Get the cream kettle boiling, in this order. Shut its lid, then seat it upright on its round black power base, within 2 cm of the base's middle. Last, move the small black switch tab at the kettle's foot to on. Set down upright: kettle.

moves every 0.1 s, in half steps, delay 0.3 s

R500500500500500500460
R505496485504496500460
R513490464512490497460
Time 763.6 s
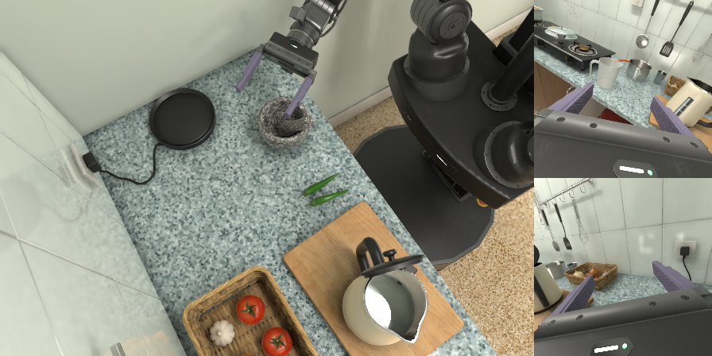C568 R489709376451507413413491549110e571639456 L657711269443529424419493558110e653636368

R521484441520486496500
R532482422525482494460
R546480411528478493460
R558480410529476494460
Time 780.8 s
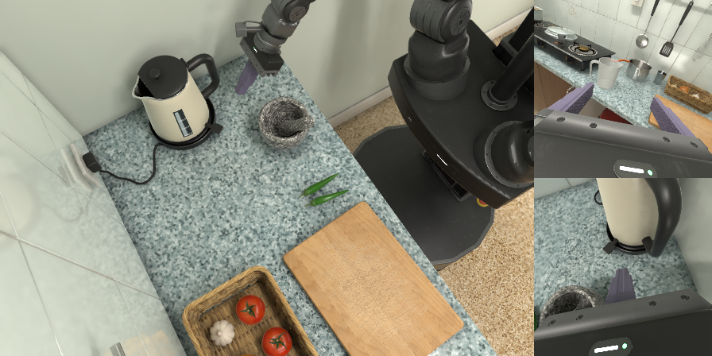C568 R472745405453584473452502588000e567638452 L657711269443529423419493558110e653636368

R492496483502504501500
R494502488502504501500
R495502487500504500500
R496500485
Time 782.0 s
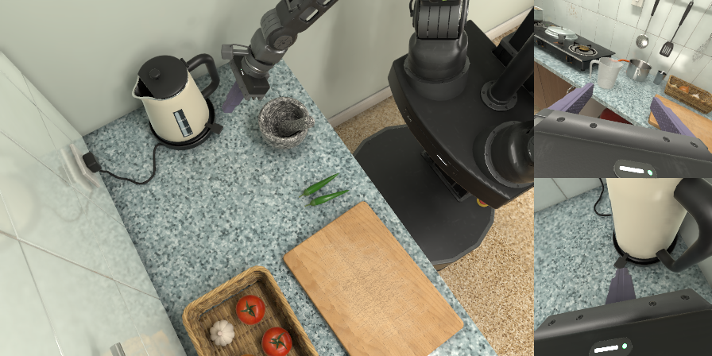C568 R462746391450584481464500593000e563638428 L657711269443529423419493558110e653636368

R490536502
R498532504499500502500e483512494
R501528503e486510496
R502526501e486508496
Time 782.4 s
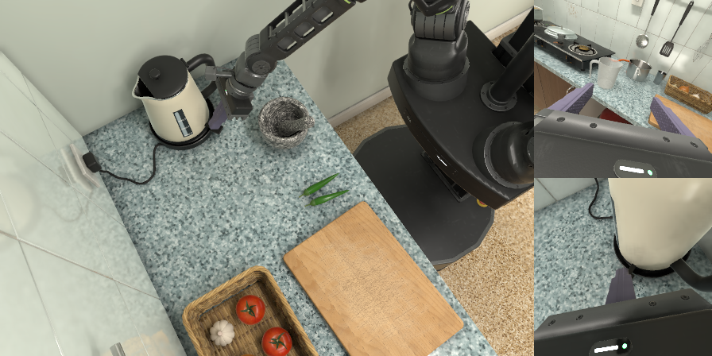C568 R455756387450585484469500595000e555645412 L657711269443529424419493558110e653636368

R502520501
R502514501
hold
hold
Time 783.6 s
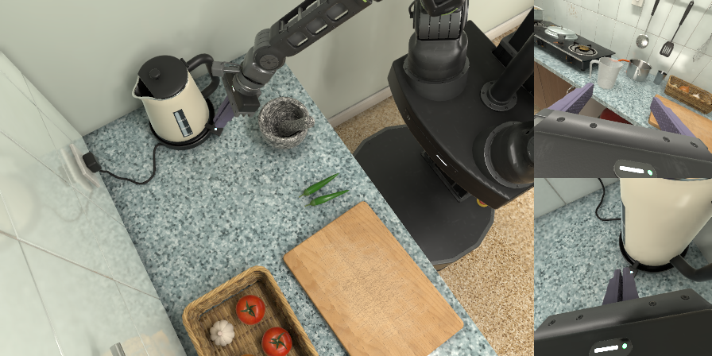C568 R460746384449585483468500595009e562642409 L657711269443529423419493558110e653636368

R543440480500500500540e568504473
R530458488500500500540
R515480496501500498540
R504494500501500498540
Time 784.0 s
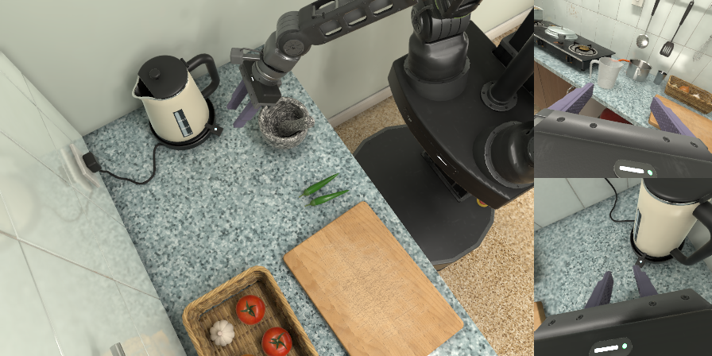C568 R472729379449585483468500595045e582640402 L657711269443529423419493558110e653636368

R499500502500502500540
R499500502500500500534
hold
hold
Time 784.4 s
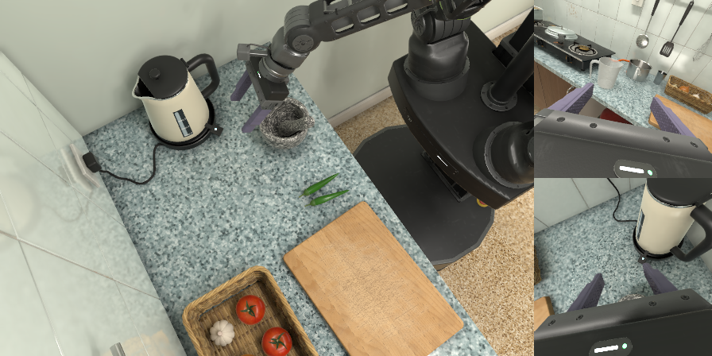C568 R475725378450585483468500595081e589640400 L657711269443529424419493558110e653636368

hold
hold
hold
hold
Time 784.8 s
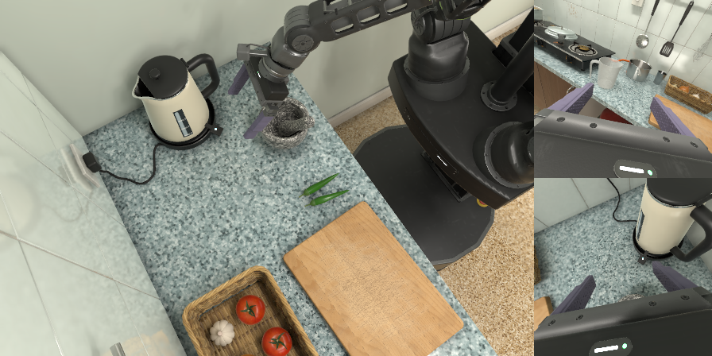C568 R475725378450585483468500595110e589640400 L657711269443529424419493558110e653636368

hold
hold
hold
hold
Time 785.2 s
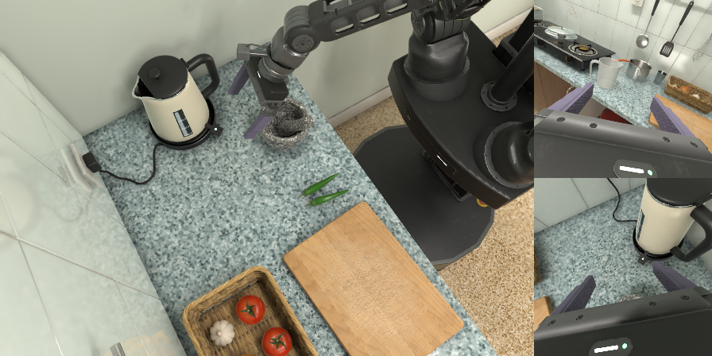C568 R475725378450585483468500595110e588640400 L657711269443529424419493558110e653636368

hold
hold
R500498500
hold
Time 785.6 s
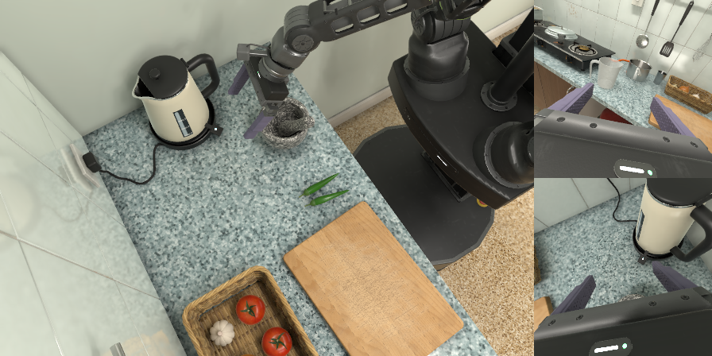C568 R475725378450585483468500595110e588640400 L657711269443529424419493558110e653636368

hold
hold
hold
hold
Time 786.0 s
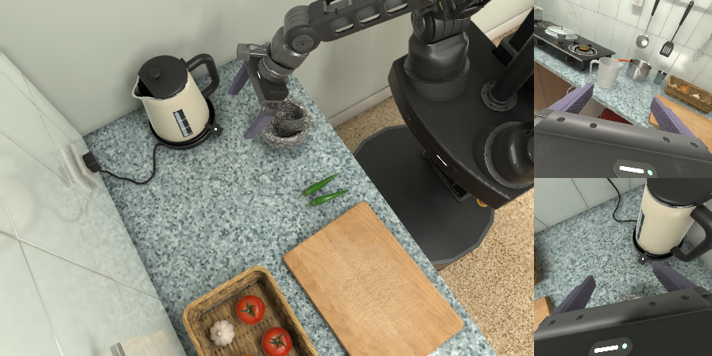C568 R475725378450585483468500595110e589640400 L657711269443529424419493558110e653636368

done
